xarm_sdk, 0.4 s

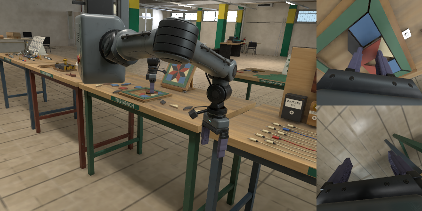R 332 -450 55, 0 0 -100, 0 100 0, 94. L 424 452 44, 0 0 -100, -35 -94 0, 36. Base. Camera -165 -1126 460, 36 88 -30, 93 -36 5
right.set_servo_cartesian([332.1, -450.1, 55.2, -180.0, 0.0, 180.0])
right.set_gripper_position(850)
left.set_servo_cartesian([423.7, 452.2, 43.7, 180.0, -0.2, -20.5])
left.set_gripper_position(326)
base.move(0.0, 0.0, 0.0)

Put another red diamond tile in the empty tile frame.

right.set_servo_cartesian([332.2, -450.1, 55.2, -180.0, 0.0, 180.0])
left.set_servo_cartesian([424.0, 451.7, 35.1, 180.0, -0.2, -20.5])
left.set_gripper_position(10)
base.move(0.0, -0.1, 0.0)
